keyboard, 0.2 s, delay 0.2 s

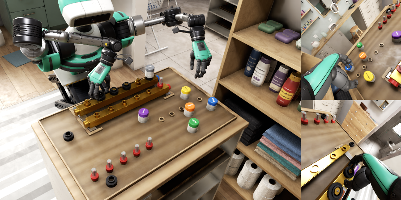R -168 763 894, 0 100 0, -58 0 -81, 47, tips 15 16 124, 24 78 125, 6 78 125, -10 40 66, -22 39 59. L 247 684 991, -1 100 0, -30 0 95, 47, tips 15 -16 124, 24 -78 125, 6 -78 125, -10 -40 66, -21 -39 59. Base. Camera 1707, 4 66 75, 100 -6 0

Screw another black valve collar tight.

R> q22
